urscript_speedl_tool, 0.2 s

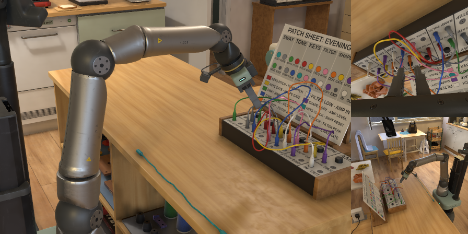R 230 484 1263, 53 85 7, -8 -4 100, 18. Base. Camera 677, 0 39 92, 100 0 0

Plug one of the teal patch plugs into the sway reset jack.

speedl(in_tool([0.176, 0.000, -0.091, -0.03, 0.70, 0.77]), a=5)
rq_move(214)
set_base([0.000, 0.000, 0.00])
